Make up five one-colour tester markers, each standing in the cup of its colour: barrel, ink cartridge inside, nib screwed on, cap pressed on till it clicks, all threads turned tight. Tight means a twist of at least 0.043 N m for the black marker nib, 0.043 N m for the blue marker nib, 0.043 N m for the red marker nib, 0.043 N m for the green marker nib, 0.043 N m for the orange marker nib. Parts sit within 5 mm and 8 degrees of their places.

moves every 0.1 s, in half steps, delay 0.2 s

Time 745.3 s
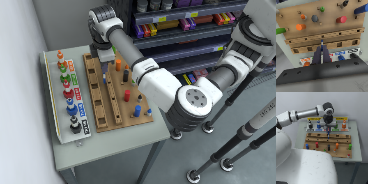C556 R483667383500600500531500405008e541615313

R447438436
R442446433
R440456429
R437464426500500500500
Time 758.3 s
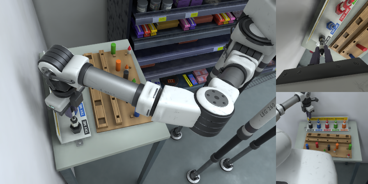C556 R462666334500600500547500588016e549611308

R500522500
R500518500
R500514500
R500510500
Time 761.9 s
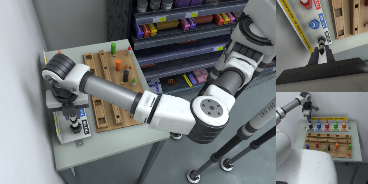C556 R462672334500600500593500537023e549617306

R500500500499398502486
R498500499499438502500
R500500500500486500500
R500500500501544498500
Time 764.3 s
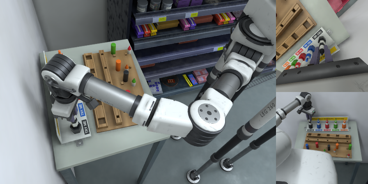C556 R462672334500600500482500402016e548622306

R500500500500414500500
R500500500500394500500
R500500500500390500500
R500500500500388500500
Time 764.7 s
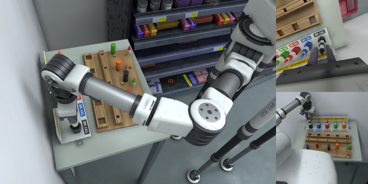C556 R462672334500600500534500406022e548621306

R500500500500388500500
R500500500498390499500
R500500500498390499500
R500500500499390502500
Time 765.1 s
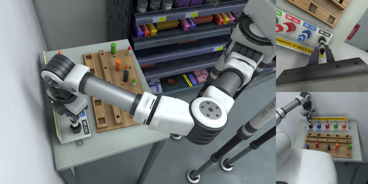C556 R462672334500600500591500460022e548619306

R500500500499390502500
R502500501500388500500e500498500
R500500500500388500500
R500500500500390500500
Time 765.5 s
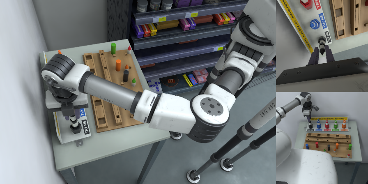C556 R462672334500600500593500538022e548617307

R500500500499398502486
R500500500499436502500
R500500500500486500500
R500500500501544498500
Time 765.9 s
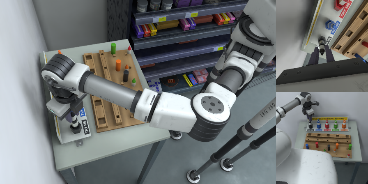C556 R462673334500600500549500587022e549615307

R500500500500588500500
R500500500500608500500
R500500500500610500500
R500500500501610498500
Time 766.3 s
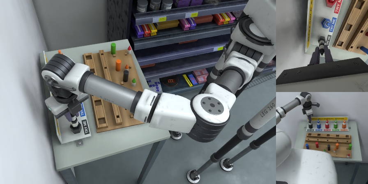C556 R462673334500600500585500552016e549617306

R500500500501612498500
R500500500501612498500
R500500500500610500500
R500500500500610500500
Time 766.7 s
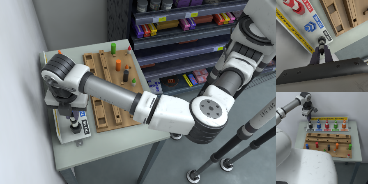C556 R462673334500600500597500474016e548619306

R500500500500610500500
R498500499501610498500
R498500499501612498500
R500500500500612500500
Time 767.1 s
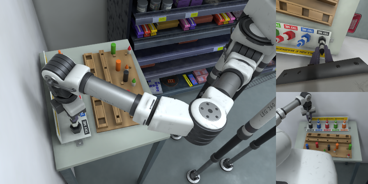C556 R462673334500600500549500413016e548620306

R500502500500602500510
R500502500500562500506
R500500500500514500500
R500500500500456500500
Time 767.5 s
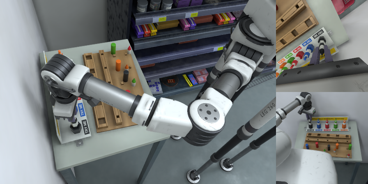C556 R462673334500600500484500401016e548622306

R500500500499412502500
R500500500499392502500
R500500500500390500500
R500500500500390500500
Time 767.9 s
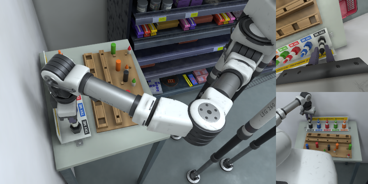C556 R462673334500600500534500406022e548621306

R500500500500390500500
R500500500500390500500
R500500500500388500500
R500500500500388500500
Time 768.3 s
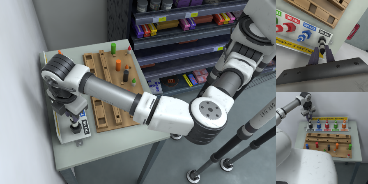C556 R462673334500600500591500459022e548619306

R500500500500390500500e500498500
R500500500498390499500
R500500500498390499500
R500500500499390502500
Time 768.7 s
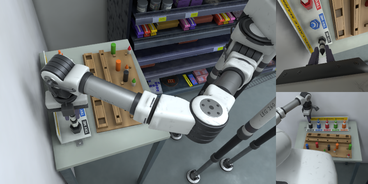C556 R462673334500600500593500538022e548618307

R500500500499396502500
R500500500500434500500
R500500500500474500500
hold
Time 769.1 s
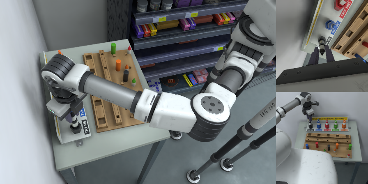C556 R462673334500600500548500588022e549615307

hold
R500500500500504500486
R500500500500514500500
R500500500500550500500
